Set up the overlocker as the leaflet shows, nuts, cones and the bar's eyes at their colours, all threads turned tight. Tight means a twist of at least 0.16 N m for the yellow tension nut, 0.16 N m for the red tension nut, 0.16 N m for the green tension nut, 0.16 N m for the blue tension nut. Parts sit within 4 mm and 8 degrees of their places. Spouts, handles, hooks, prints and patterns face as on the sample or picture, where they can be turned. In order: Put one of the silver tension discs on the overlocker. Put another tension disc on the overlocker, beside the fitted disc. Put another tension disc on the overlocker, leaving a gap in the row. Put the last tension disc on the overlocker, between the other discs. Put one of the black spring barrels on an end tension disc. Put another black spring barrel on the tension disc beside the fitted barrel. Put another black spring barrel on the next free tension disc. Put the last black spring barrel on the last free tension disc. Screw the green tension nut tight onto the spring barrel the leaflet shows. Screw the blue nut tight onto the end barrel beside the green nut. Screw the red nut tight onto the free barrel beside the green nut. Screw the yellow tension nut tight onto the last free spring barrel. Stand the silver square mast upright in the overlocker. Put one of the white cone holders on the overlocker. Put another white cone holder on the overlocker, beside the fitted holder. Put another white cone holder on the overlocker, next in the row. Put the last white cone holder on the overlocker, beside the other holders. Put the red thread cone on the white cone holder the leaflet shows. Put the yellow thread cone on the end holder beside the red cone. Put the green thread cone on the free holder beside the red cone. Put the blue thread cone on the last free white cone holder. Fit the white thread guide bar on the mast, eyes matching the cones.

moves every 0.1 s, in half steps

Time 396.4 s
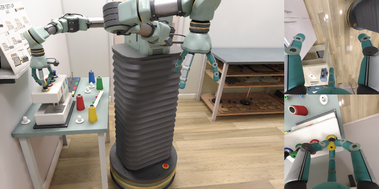C528 R377613489500600500428500430019t500483646i516508646m486510646e399547556 L545566409500600500453500588142t500582647i571459647m429459647e482523432

R502496506500646500500
R502496506500646500500
R502496506500644500500
R502496506498644501500
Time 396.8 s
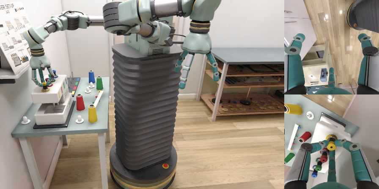C528 R377613489500600500400500505019t500482646i516508646m486510646e400543555 L545566409500600500453500588142t500582647i571459647m429459647e482523432

R504496505498644501500e510474483
R504496505500646500500
R503496503500638500500
R503496503500600500500
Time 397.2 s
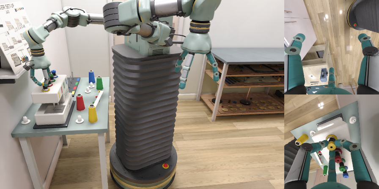C528 R377613489500600500434500575019t500482646i516508646m486510646e401538554 L545566409500600500453500588142t500582647i571459647m429459647e482523432

R503496503500556500500i483494492m514488491
hold
hold
hold
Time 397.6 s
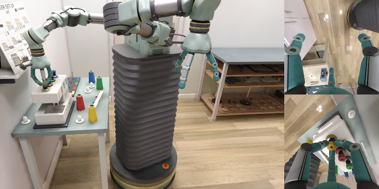C528 R377613489500600500446500584019t500482646i516508646m486509646e402537554 L545566409500600500453500588142t500582647i571459647m429459647e482523432

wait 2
Rt500509496i488495494m512491493
R504496505500490500500t500503499i496498498m504497498
R504496505500452500500t500499500i501500500m499500500
R502496506500408500500t500498500i502501500m498501500
R502496504500374500500t500497500i502501500m497501500
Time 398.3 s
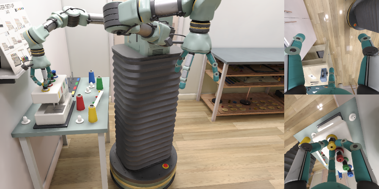C528 R377613489500600500430500572023t500481646i518510646m484510647e401538554 L545566409500600500453500588142t500582647i571459647m429459647e482523432

R502498504500360500500t500497500
R500498504500356500500t500498500i501501500e498528501
R500498504500354500500
R502498504500354500500m499501500
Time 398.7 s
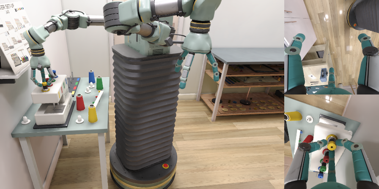C528 R377613489500600500400500500027t500478646i519510646m482511647e400542555 L545566410500600500453500588142t500582647i571459647m429459647e482523432

R502498504500354500500i501500500
R502498506500354500500t500499500i501501500m498501500
R502496504500354500500
R502498504500354500500
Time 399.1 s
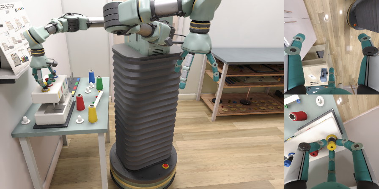C528 R377613489500600500432500426029t500478646i520511646m481512647e399547556 L545566409500600500453500588142t500582647i571459647m429459647e482523432

R502498504500354500500
R502498504500354500500
R502498504500354500500
R503496503500354500500
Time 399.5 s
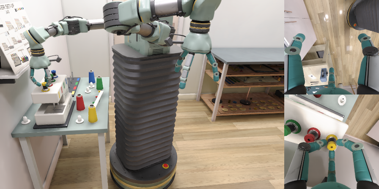C528 R377613489500600500508500400030t500477646i520511646m480512647e399552557 L545566409500600500453500588142t500582647i571459647m429459647e482523432

R502498504500356500500e506520489
R502496504500356500500
R502498504500354500500
R503498503500354500500
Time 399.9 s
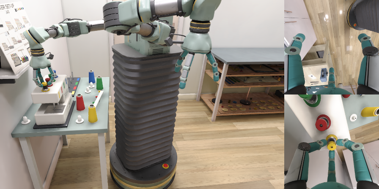C528 R377613489500600500578500438030t500477646i520511646m480512647e399555556 L545566409500600500453500588142t500582647i571459647m429459647e482523432

R502498504500354500500
R502498506500354500500
R502496504500362500500
R503496503498400501500
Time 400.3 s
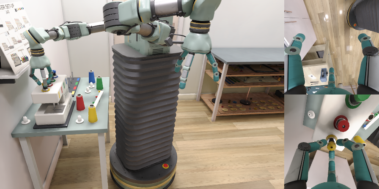C528 R377613489500600500599500515030t500477646i520512646m480512647e400559556 L545566409500600500453500588142t500582647i571459647m429459647e482523432

R503496503498444501500
hold
hold
hold
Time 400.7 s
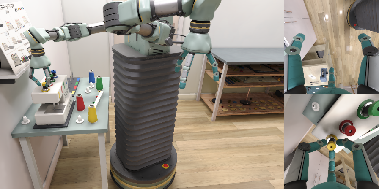C528 R377613489500600500592500539030t500477646i520512646m480512647e400561556 L545566409500600500453500588142t500582647i571459647m429459647e482523432

hold
R502496504500502500500t500504500i496498500m504497500
R502496504500504500500
Ri496498500m504497500
R502496504500512500500t500504500i496497500m505497500
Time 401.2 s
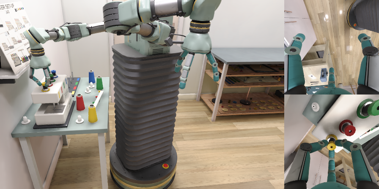C528 R377613489500600500593500537023t500480646i516510647m483510647e400560556 L545566409500600500453500588142t500582647i571459647m429459647e482523432

R502498504500548500500t500499500i496497500m500499500
R502498504500592500500t500501500i498498499m503498499
R502498504500626500500t500506497i491496495m509494495
R502498504500640500500t500512495i486493492m514491492
